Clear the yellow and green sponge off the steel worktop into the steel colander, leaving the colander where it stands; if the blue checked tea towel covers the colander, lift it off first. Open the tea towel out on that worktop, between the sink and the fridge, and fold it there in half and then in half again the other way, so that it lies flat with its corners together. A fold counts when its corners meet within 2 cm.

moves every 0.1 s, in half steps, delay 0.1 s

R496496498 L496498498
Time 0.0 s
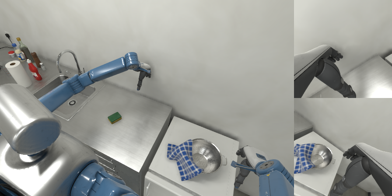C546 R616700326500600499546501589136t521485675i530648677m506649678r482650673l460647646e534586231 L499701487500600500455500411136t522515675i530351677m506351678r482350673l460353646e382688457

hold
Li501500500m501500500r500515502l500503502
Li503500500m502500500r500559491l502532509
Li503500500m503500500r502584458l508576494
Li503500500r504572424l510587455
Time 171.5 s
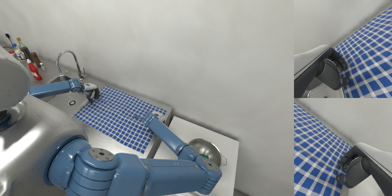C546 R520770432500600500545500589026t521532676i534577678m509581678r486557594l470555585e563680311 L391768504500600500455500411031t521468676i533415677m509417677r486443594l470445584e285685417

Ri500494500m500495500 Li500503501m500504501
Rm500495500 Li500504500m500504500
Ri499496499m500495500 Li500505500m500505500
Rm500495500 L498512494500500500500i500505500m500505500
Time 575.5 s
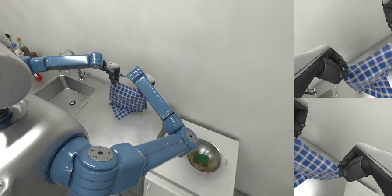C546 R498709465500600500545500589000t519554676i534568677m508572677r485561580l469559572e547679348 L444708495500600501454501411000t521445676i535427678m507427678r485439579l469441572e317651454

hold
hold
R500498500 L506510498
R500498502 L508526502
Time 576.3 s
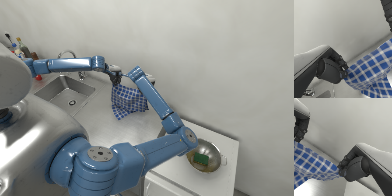C546 R498709466500600500545500589000t519554676i534568677m508572677r485561580l469559572e546679349 L446715497500600500454500411000t521445676i535427678m507427678r485439579l469441572e320655453

R500496508 L514542503
R500496506 L512542503
R500498504 L510536504
L508524502t504469487i495516493r500499500
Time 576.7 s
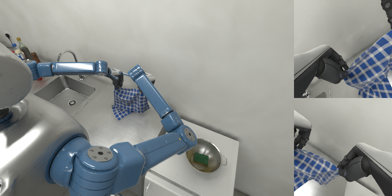C546 R498709469500600500545500589000t519554676i534568677m508572677r485561580l469559572e545679351 L449726498500600500454500411000t521445676i535427678m507427678r485439579l469441572e323659453

L504512498t503479492i497508496m501507495r500501502l501501502
R500498498 L500502498t501499498i499491500m502492499r500503509l501502504
Lt500512500i500484501m502482500r500502508l501503510
Lt500516501i499483500m501482500r500502511l501502506
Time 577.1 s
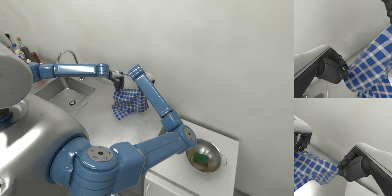C546 R498709469500600500545500589000t519554676i534568677m508572677r485561580l469559572e545679351 L450729499500600501454501411001t522444675i534422678m509422677r486442585l469442575e324661453

Lt499516502i499487500m500487501l500501503
Lt500506501i499495500m500496501l500500502
Li500499500r500500502
R502498496 L502494496m500501500l501500502
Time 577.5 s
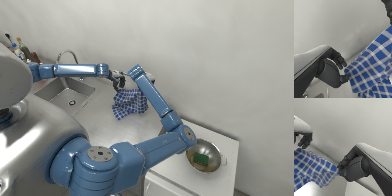C546 R498709469500600500545500589000t519554676i534568677m508572677r485561580l469559572e545679351 L450729499500600501454501411032t521460676i533407678m509407678r486443593l469444581e324661453

R508496492 L502480496l501500502
R513496487 L500462496t500501500i500499500m500499500l501500502
R519496485 L498452490t500505500i500495500m500495500
R523496485 L493454478500502500500t500508500i500492500m500492500
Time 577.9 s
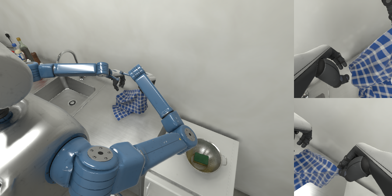C546 R500709469500600500545500589000t519554676i534568677m508572677r485561580l469559572e546679350 L450726499501600501455501411031t522460677i533407678m509407678r486443594l470444583e323659453

R525494485 L484470455500510502500t500510500i500490500m500490500e480482501
R525494485 L475490435500520500500e464486494
R523496485 L468506423500524500500
R523496485 L468516419498524500500
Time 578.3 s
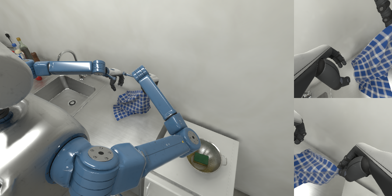C546 R505709466500600500545500589000t519554676i534568677m508572677r485561580l469559572e550678345 L446720489501600502446502416052t521470677i533397678m509396678r486443594l470444584e315656451

R523496487 L476526421498524500500
R523498487 L487540427498524500500
R525498485 L499554440498520502500
R525496485 L514562451498514500500e512524495
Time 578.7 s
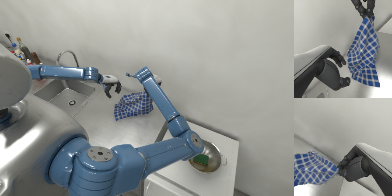C546 R510709464500600500545500589000t519554676i534568677m508572677r485561580l469559572e552678343 L442725475501600502434502425053t521471677i533396678m509396678r486443594l470444584e308658448

R525496485 L522566463498512500500
R525498485e513490485 L525568471498512500500
R523496485 L527566475498510500500
R521494485 L527564475500510498500
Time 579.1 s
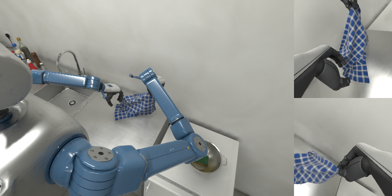C546 R515708461500600500545500589000t519554676i534568677m508572677r485561580l469559572e555677338 L446739467500600501427501432054t521471677i533396678m509396678r486443594l470444584e311664447

R519496487 L521552479502508498500
R514498489 L513536483502506498500
R508498494 L506518492
hold
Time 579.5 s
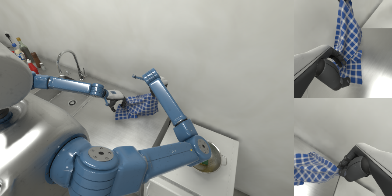C546 R519708459500600500545500589000t519554676i534568677m508572677r485561580l469559572e557676335 L451751463500600501423501437054t521471677i533396678m509396678r486443594l470444584e316670446

R500496498 L500498498500500500500
hold
hold
hold
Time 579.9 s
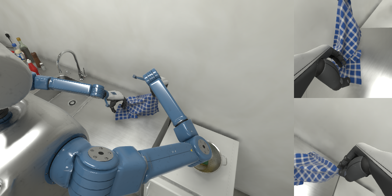C546 R520708459500600500545500589000t519554676i534568677m508572677r485561580l469559572e557676335 L451752463500600501422501437054t521471677i533396678m509396678r486443594l470444584e316671445

hold
R498496496 L498496498
hold
R498496498 L498496498
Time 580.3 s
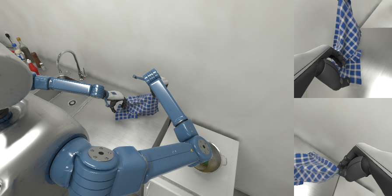C546 R520708458500600500545500589000t519554676i534568677m508572677r485561580l469559572e557676335 L451752463500600501422501437054t521471677i533396678m509396678r486443594l470444584e316670445

hold
hold
hold
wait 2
L502502496500506500500t500498500m500501500
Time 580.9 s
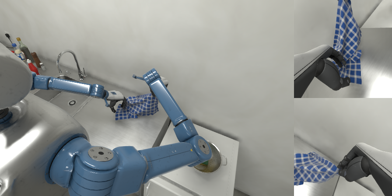C546 R519708459500600500545500589000t519554676i534568677m508572677r485561580l469559572e557676335 L451752463500600501422501437054t521471677i533396678m509396678r486443594l470444584e316670445

L504508494500514500500t500494499i500502499m500503499r500500498l500500499
L508514494500522500500t500499500i500501500m500502500r501500500l500500501
L510518492500528498500t500498500r500500499
L510520490500532498500t500502501i500500501r500500501e511482514
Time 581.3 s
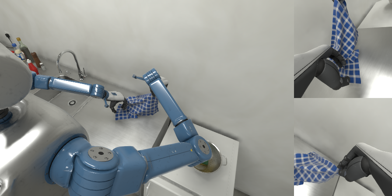C546 R519708459500600500545500589000t519554676i534568677m508572677r485561580l469559572e557676335 L452754462500600501417501445048t522467676i533398677m509398677r486443593l470444584e316670446

L510522490500534500500t500501500i500501500
L512520491500534500500
L512518489498532498500
L508516492498526498500
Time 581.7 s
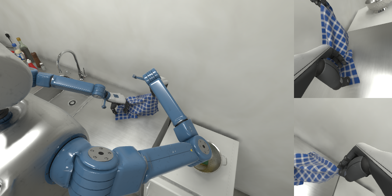C546 R519708459500600500545500589000t519554676i534568677m508572677r485561580l469559572e557676335 L454759461500600501406500467050t521469676i533398678m509398678r486443594l470444585e319666449

L504514496500518498500
L502516496
L500520496
L498522496
